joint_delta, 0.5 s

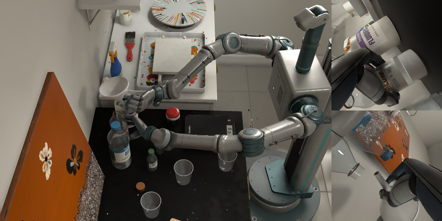R joints 115 -5 49 50 -24 32 -127, 807 115 232, 96 -17 21, 15 98 10, 0, tips 15 38 121, 15 64 122, 7 33 70, -8 29 64, -17 31 56. L joints 102 28 58 58 -134 17 -26, 828 110 40, 98 0 -20, 0 100 -1, 62, tips 15 -8 122, 21 -85 123, 4 -84 123, -13 -85 119, -28 -92 103. Torso joints 584. Camera 706 1217 1448, -4 -65 -76, -100 9 -2

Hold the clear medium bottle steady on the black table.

R450451465387450486483500t501510497i502491498m500500500r500500499l501499501 L500499499498500502501485t502487499i500509500m500502500r500502500l500500500
